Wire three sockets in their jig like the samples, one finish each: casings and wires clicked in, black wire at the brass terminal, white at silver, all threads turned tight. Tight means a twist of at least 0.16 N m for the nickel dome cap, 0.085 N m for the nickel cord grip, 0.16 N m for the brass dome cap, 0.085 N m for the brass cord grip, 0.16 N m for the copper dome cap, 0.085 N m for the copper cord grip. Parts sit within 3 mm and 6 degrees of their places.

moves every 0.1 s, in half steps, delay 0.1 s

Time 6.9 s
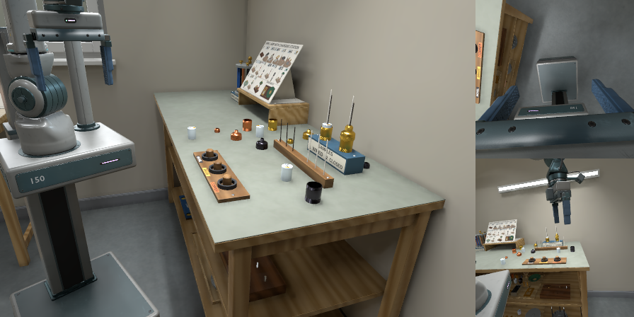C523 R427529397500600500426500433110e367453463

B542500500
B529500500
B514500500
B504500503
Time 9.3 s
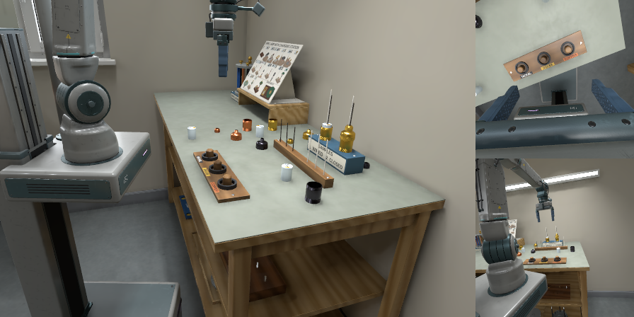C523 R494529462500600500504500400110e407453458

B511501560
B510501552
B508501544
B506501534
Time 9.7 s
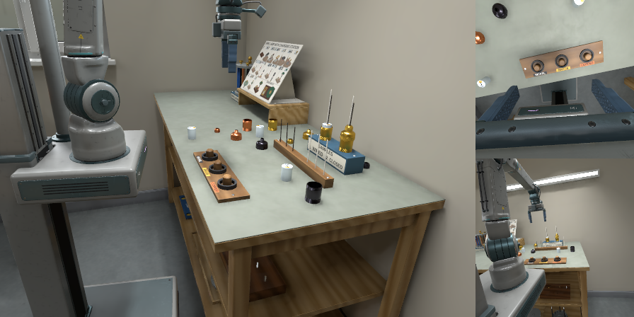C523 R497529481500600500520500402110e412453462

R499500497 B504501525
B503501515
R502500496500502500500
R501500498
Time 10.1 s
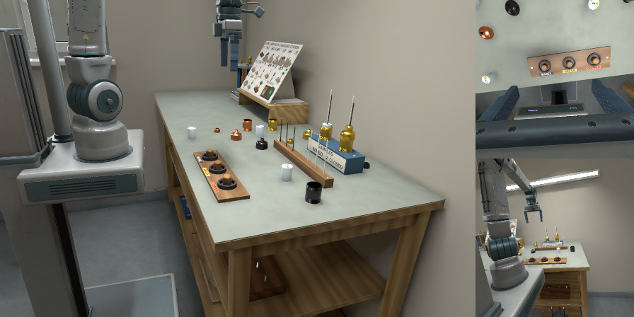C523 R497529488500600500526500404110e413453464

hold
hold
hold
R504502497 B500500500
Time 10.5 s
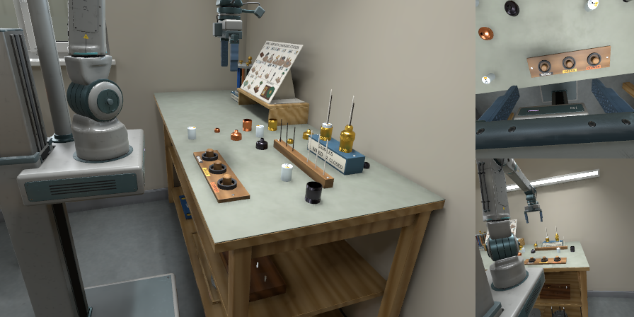C523 R497529487500600500526500403110e413453464

R514512487
R529526475
R538534468
R544540465500498500500
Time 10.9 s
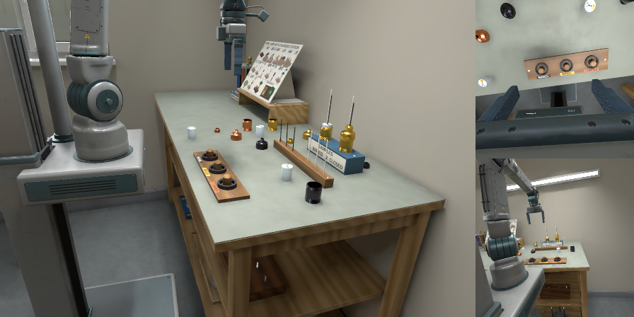C523 R500533484500600500525500403110e415453467

R555552452
R571566438500498500500
R583574429500498500500
R586578428500496500460
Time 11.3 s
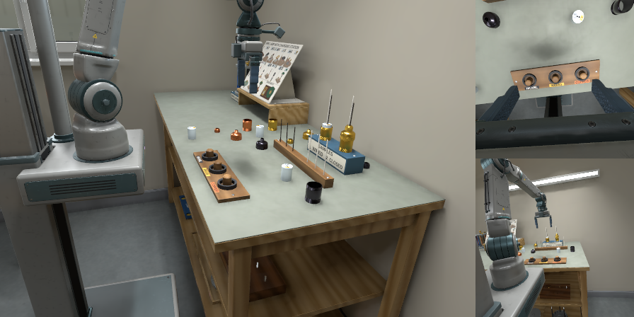C523 R510542475499600500527500404110e426456476

R584578427501496498460
R584578427501498498472
R585578425501498498500
R587578426
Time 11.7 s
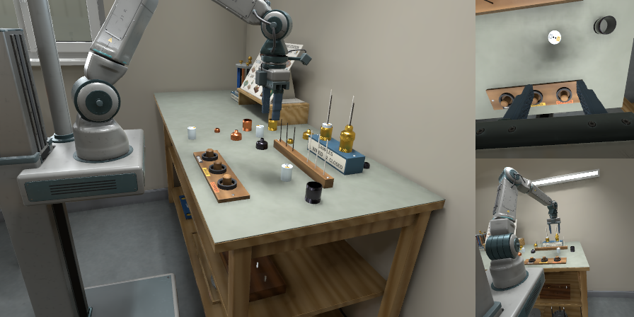C523 R527558460499600500529501404064e448465481

R586578428499498497500
R585578430499498497500
R583578429
R580576431500498500500
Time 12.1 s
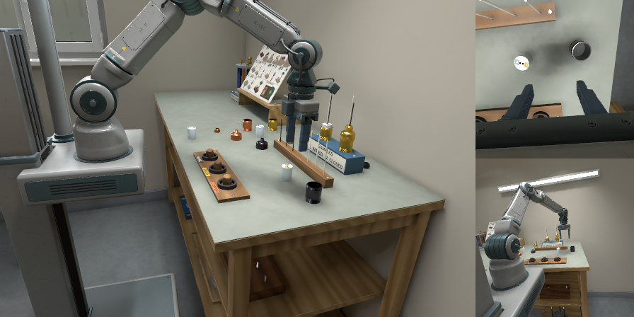C523 R545576442500600500530500405064e469479477

R560572451e566574470
R537562472501498498500e543554482
R516536491
hold
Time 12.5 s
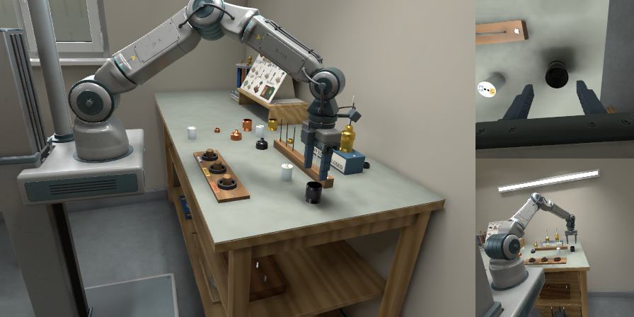C523 R555590433499600500531501405064e483494470

hold
hold
R501500503
hold
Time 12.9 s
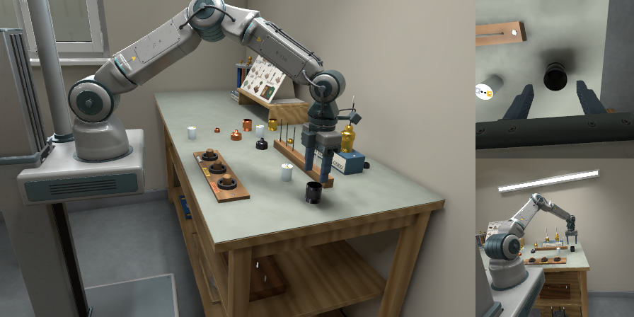C523 R556590432500600500532500405064e484495469

R500504500500500500489
R500522500
R499544497
R499556497
R498552499
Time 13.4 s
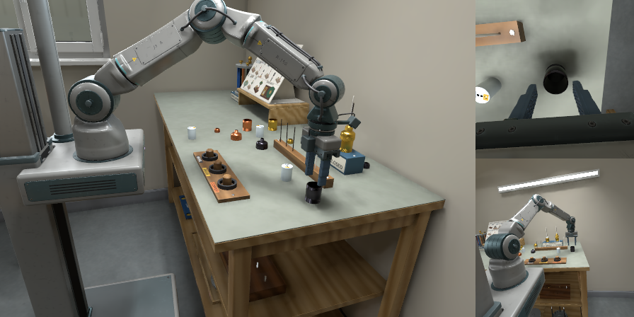C523 R556594432500600500532500405053e485497469

R500536500
R500520500
hold
hold
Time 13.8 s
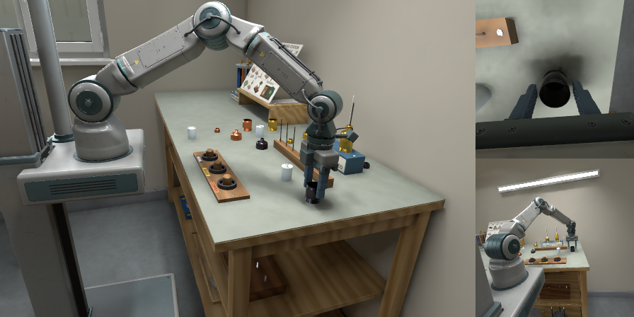C523 R556602432500600500532500405053e488500468

hold
R500500500500500500477
hold
hold
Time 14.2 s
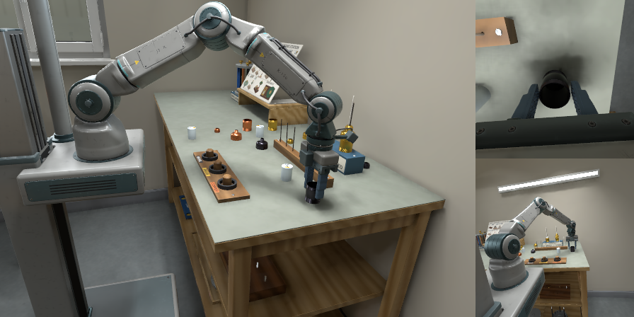C523 R556603432500600500532500405048e488500468

hold
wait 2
R500470500
R496444503
R482436513
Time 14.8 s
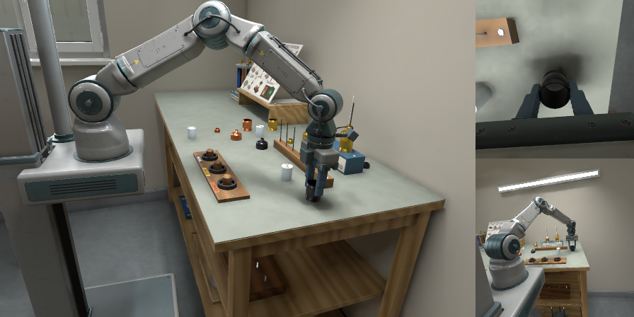C523 R556601432500600500532500405041e487500468

R465452527
R459466535
R453474536e462460534
R437474550
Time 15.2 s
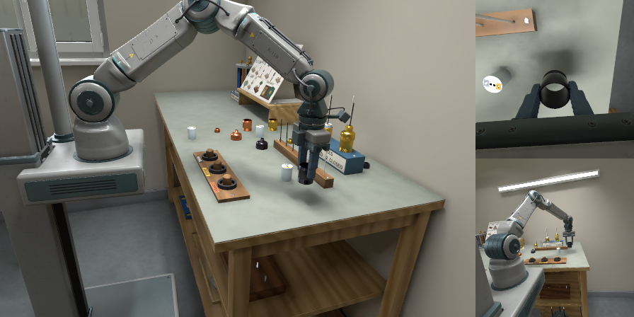C523 R550591437500600500531500405041e481490472

R416470568
R399466580
R392470583
R394476584499498502500
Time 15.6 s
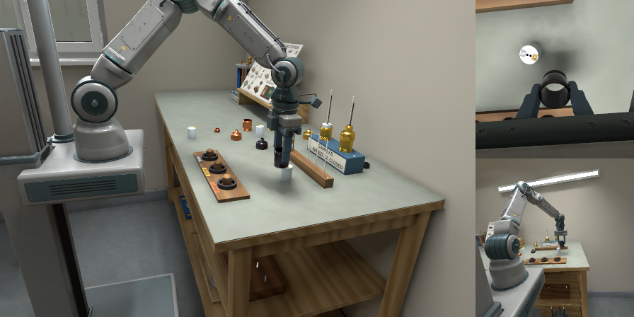C523 R532584452501600500531500405041e467478480

R391480585
R390486587e406450523
R389494586e409458517
R391506585
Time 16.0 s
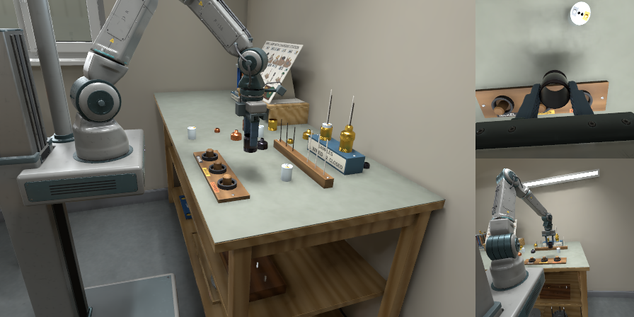C523 R514580467501600500532500405041e448465486

R391516585
R394522584
R399526580
R419532563
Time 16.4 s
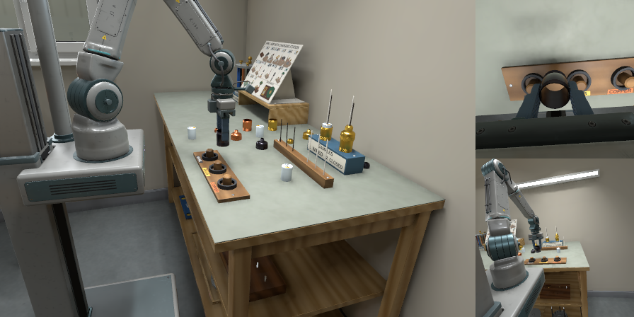C523 R490584488500600500532500405041e432459487

R446538541
R475528521
hold
hold
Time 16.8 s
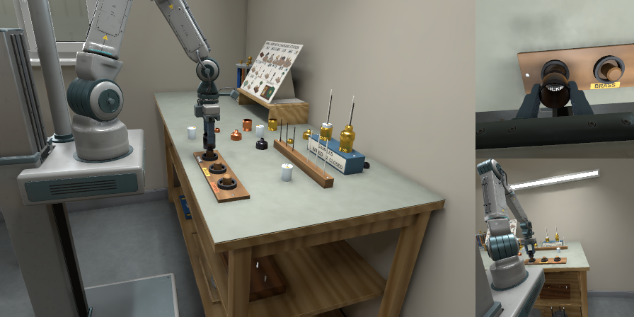C523 R480590495500600500532500405041e429459490

hold
hold
hold
R501512498
R503524499
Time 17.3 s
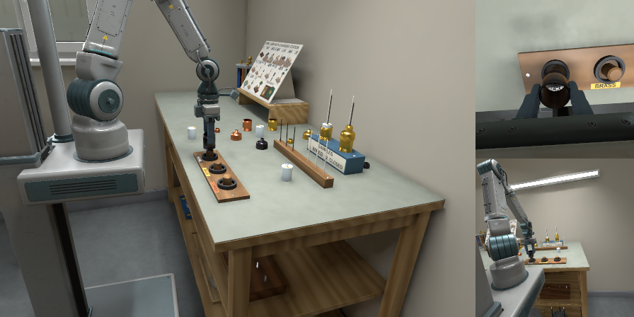C523 R480590496500600500532500405041e429459490

R503532499
R503530499
R501524498
R500518500
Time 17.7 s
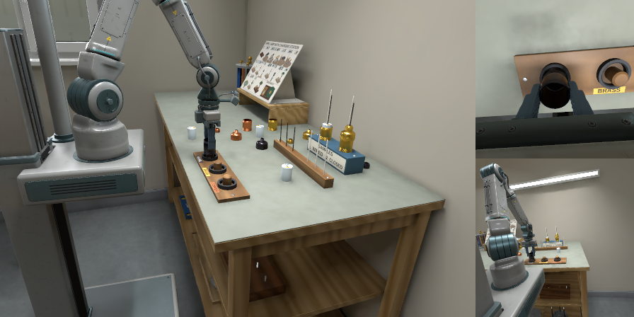C523 R481595495500600500532500405041e434462493

R500510500
hold
hold
hold
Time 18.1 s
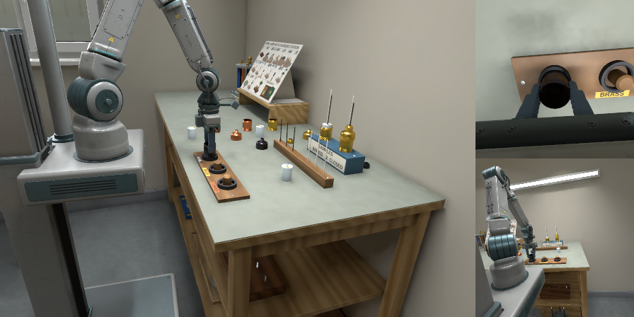C523 R481598495500600500532500405041e436463494

R500508500
R500516500
R500522500
R500522500
R500522500
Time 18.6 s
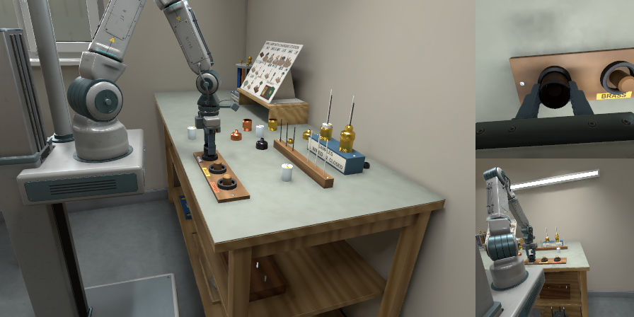C523 R481599495500600500532500405041e437464495

hold
hold
R500510500
R500498500
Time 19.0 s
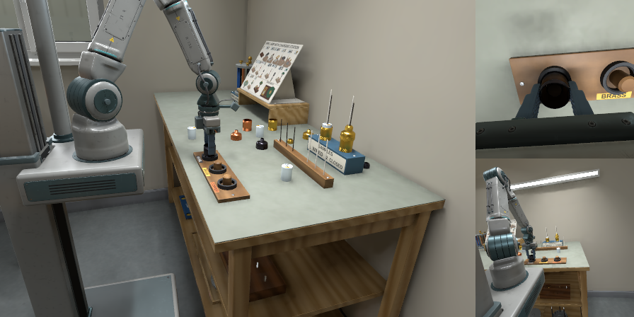C523 R481599495500600500532500405040e438464495

R498496499
R498496499500500500515
hold
hold
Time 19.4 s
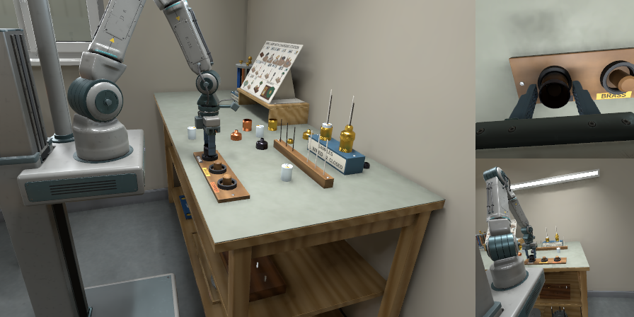C523 R481599495500600500532500405052e437464494

hold
hold
hold
R500482500
R500466500
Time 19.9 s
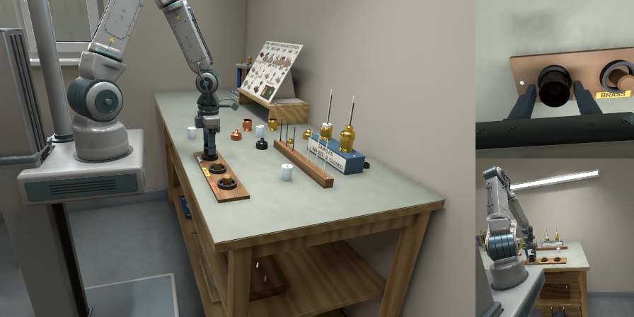C523 R481599495500600500532500405055e437463494

R500456500
R499456502e463484485
R492462519500494500500
R483472536500488500500
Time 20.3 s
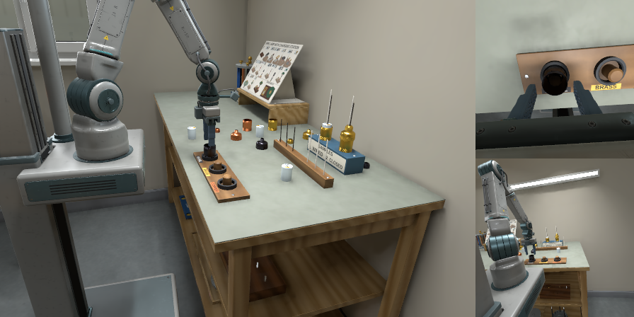C523 R480590496500600500532500405055e430460491

R480484546500486500500
R479494548500486500500
R471498566499480502500
R461498586500474500500
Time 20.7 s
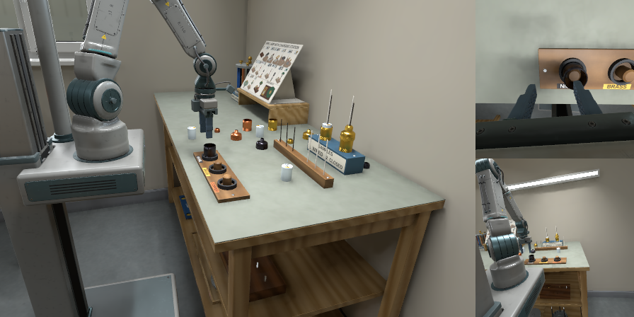C523 R477587504500600500540500408055e425458491

R452498606500468500500
R449496613500464500500
R449496618500464500500
R449496618502464501500e476516544
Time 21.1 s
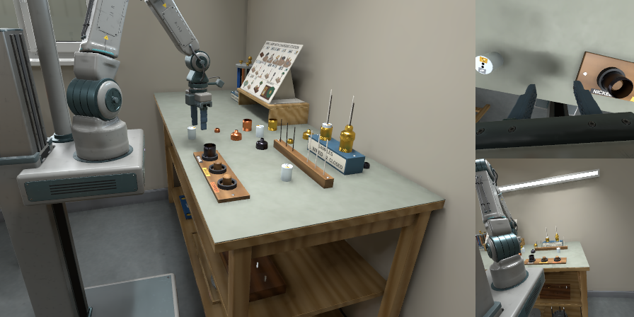C523 R469587524500600499559499419055e420459496

R448498615502464501500
R451502608502466501500
R464516580500474500500
R477528551500484500500
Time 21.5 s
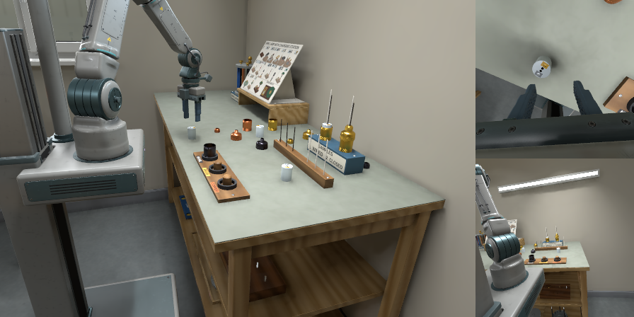C523 R460586548500600500577500436055e416463506

R490524524
R496510507502498501500
hold
hold
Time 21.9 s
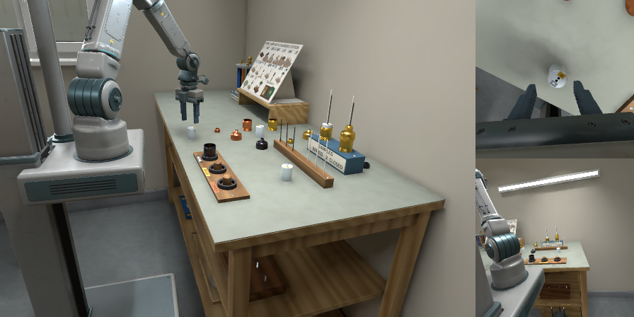C523 R457590555500600500581500442055e416466511

hold
R505526498500500500490
R510550498
R507552499
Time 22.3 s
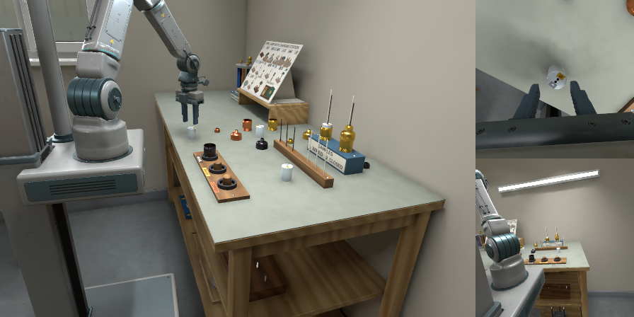C523 R457592554500600500581500442045e417467512

R502532501
R499514497
hold
hold
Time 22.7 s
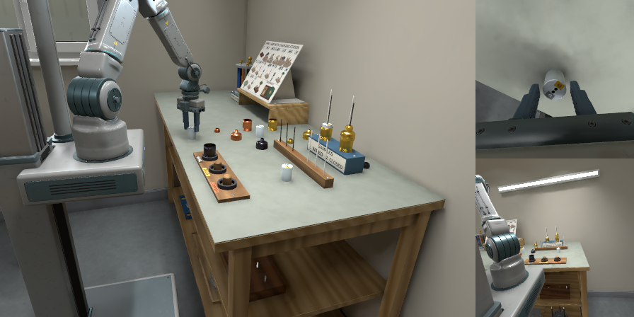C523 R458600554500600500581500442045e420470517

R500498500500500500477
hold
hold
hold
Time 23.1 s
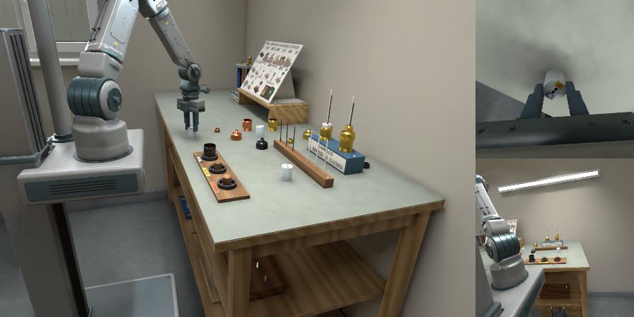C523 R458600554500600500581500442033e420470517

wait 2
R500470500
R501444498500502500500
R506434485500510500500
R514446469500520500500
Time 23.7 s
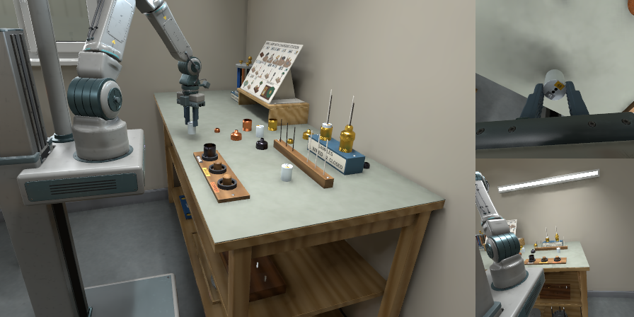C523 R458592554500600500581500441033e419468513

R516460461500526500500
R519468456500530500500
R527466437500544500500e490480459
R537458418500558500500
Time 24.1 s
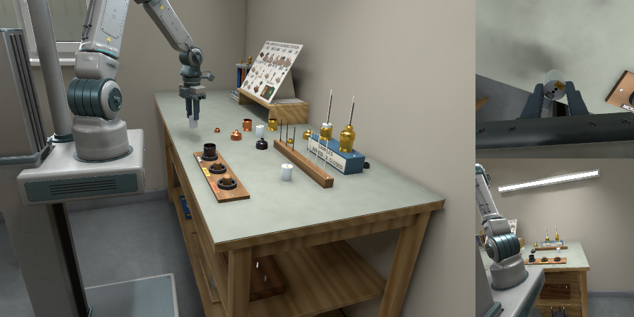C523 R461584546500600500568500427033e416463505

R544454397500572500500
R549458383497580501500
R553474376497584501500
R555490375498586499500
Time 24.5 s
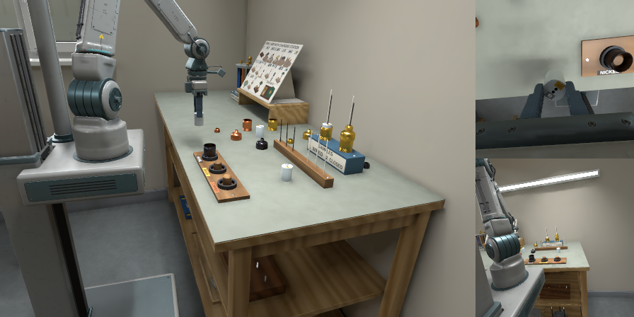C523 R470576524500600500523500403033e415457491

R553508379500584500500
R549520388500580500500
R536534415498560499500e526510528
R523538444498538499500e527516539
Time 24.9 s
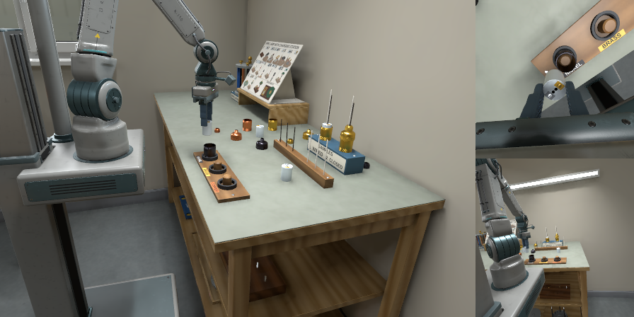C523 R479578500500600501466501406033e418456485

R511528474498518499500
hold
R500500500500500500500
hold
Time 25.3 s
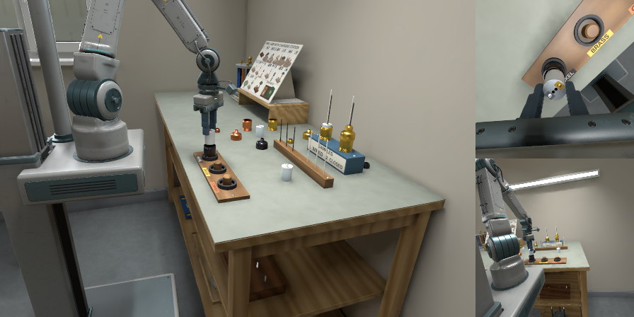C523 R481582495500600500455500411033e422458490

hold
hold
R500500500
R500504500
R499508502
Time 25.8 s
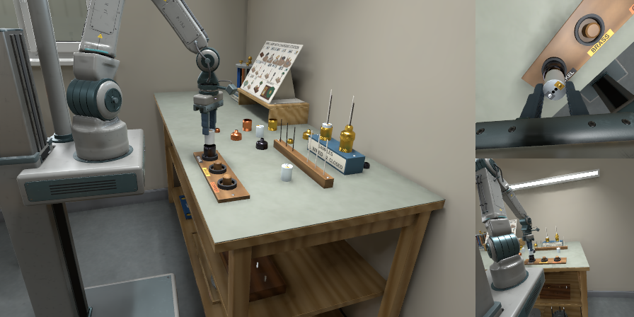C523 R481582495500600500456500410033e422458490

R499512502
R500512500
R500512500
R500510500
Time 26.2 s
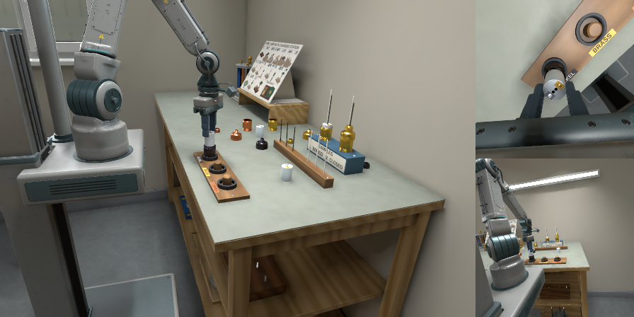C523 R481584495500600500456500410033e423459492

R500510500
R500510500
R500512500
R500512500
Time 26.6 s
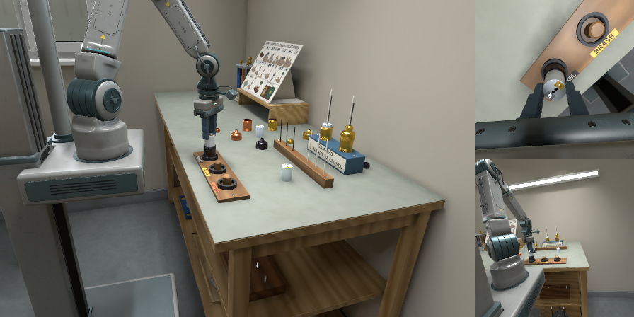C523 R481586495500600500456500410033e425459493

R500510500
R500510500
R500510500
R500512500
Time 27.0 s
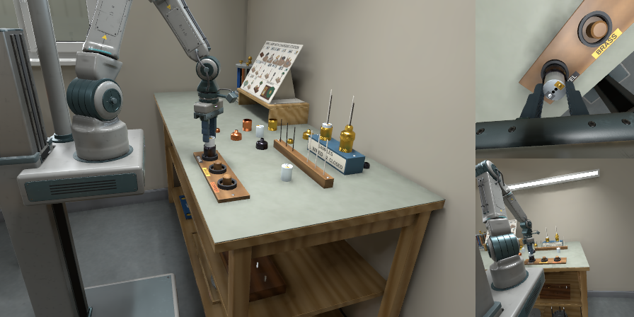C523 R481589496500600500456500410033e427460495

R500512500
R500512500
R500510500
R500510500
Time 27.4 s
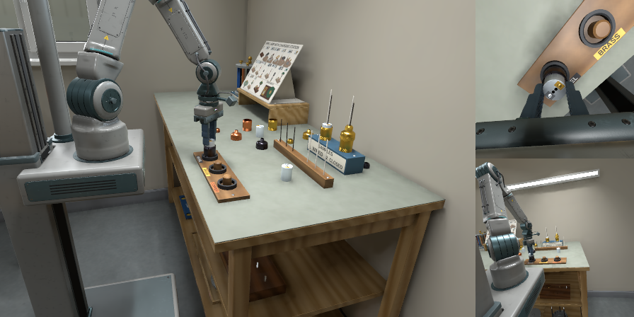C523 R481592496500600500456500410033e429461497

R500510500
R500510500
R500500500
hold
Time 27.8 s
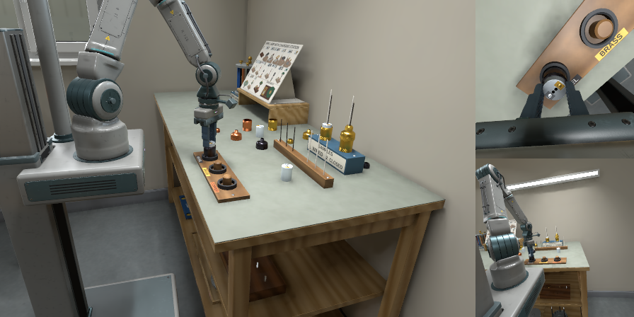C523 R481593496500600500456500410033e430462497

hold
hold
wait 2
R500500500500500500515
hold
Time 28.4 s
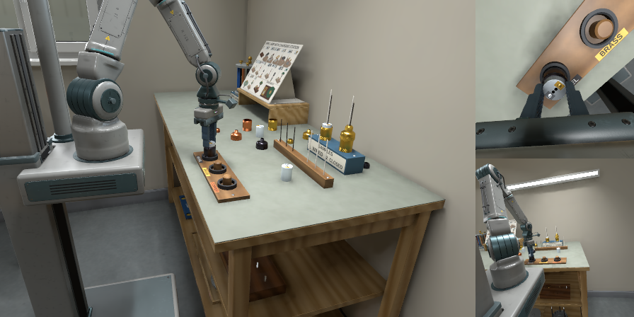C523 R481593496500600500456500410032e430462497

hold
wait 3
R501484498
R504470505502502501500
R520464535504510505500
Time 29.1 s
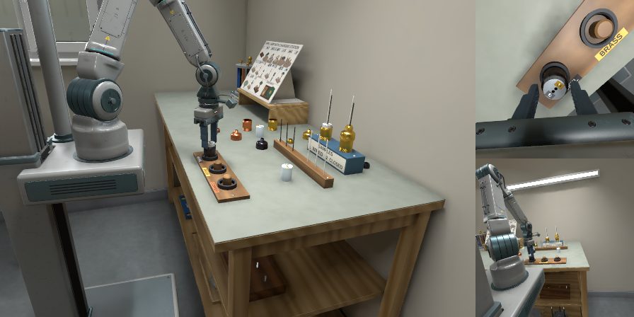C523 R481592495500600500455500410047e429462497

R542470570506520510500
R563482602507528513500
R573492614508532515500
R575496619512534516500
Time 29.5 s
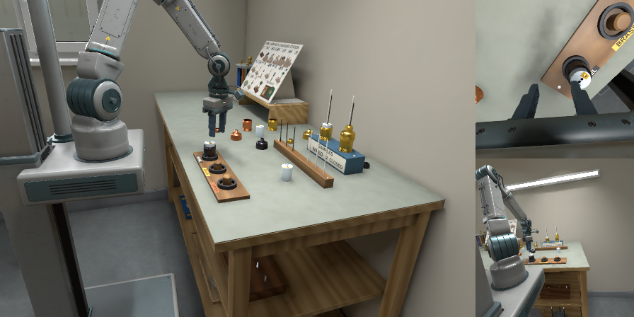C523 R489586507495600504445500416047e430464501

R576496620512536516516
R575496619513536514500
R575498619514536512500e552564551
R575498619517536511500e553564542
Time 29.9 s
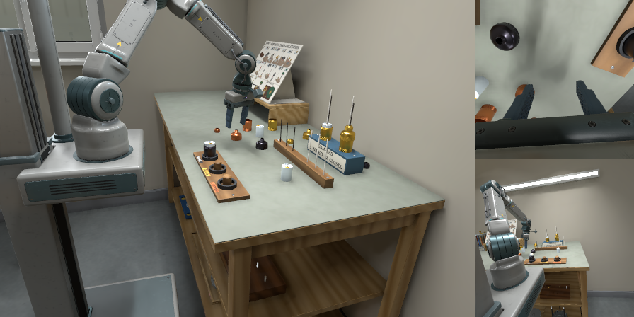C523 R505585531487598513426499432063e441476514

R576496617517536511500e555566536
R577496616518536509500e556566527
R577498616519536508500e555568525
R576498617519536508500
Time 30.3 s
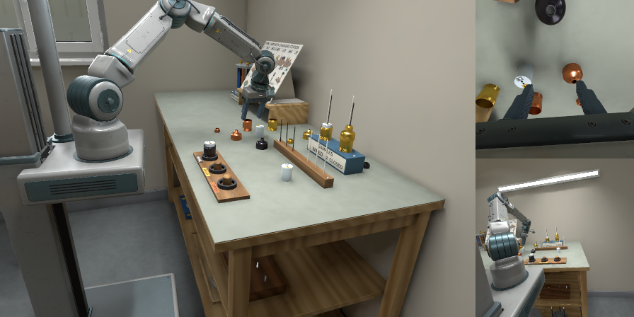C523 R520585554484595527412499452064e452489522

R577496616520536506500
R575496615520536506500
R571500608519534503500
R555516584515528501500
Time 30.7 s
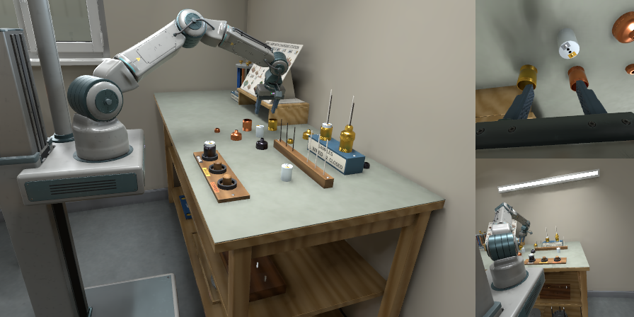C523 R536584577488590542403499475064e463504525

R537528554512520499500
R518522526
hold
hold
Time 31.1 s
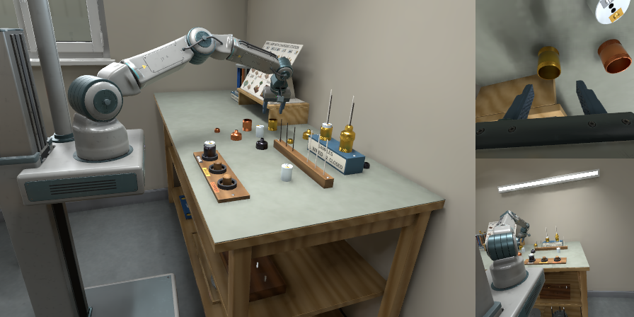C523 R544589590494587550401500488063e469516526

R501500498
hold
hold
R507522504500500500490
R511544506
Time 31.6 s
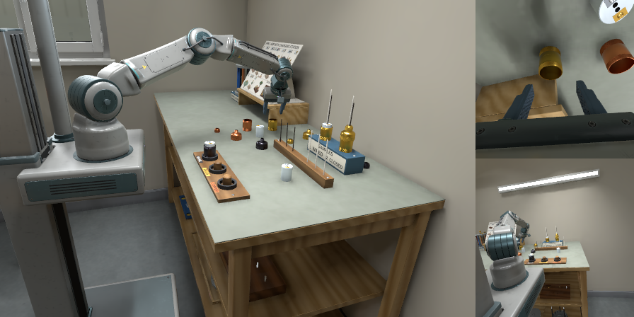C523 R544589590494586550401500489063e469516526

R511560506
R503552504
R500536500
R500520500
